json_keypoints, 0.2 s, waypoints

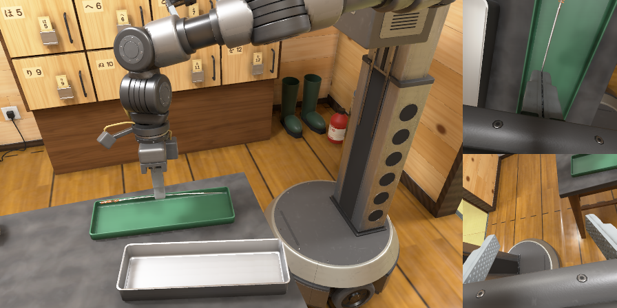R 481 -25 294, -24 75 -62, 97 13 -21, 110. L 664 348 82, 2 20 -98, -12 -97 -20, 0. Camera 677 951 627, -21 -77 -61, -96 27 0
{"right": {"points": [509.1, -115.5, 367.7, 417.8, -33.8, 307.6, 543.7, -16.8, 280.0]}, "left": {"points": [661.3, 324.1, 199.3, 662.8, 338.3, 79.8, 665.3, 357.8, 83.8]}}

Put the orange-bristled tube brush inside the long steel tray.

{"right": {"points": [509.3, -115.9, 367.5, 418.1, -34.2, 307.3, 544.0, -17.2, 279.8]}, "left": {"points": [659.4, 323.0, 202.8, 661.1, 339.8, 83.6, 663.5, 359.2, 88.0]}}
